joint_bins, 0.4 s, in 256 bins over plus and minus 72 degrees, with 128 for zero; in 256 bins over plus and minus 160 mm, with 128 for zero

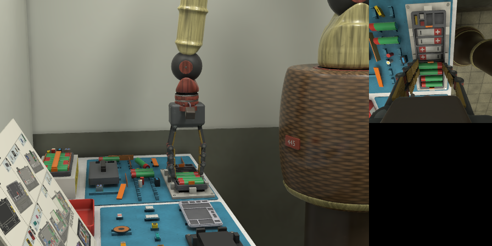R joints 26 29 44 100 2 6 78, 416 -184 875, 0 0 -100, -96 26 0, 64. Torso joints 410. Base. Camera 1009 1130 1270, -40 -90 -18, -91 41 0

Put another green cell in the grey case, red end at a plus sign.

128 129 128 128 128 127 128 117 128 128 128 128
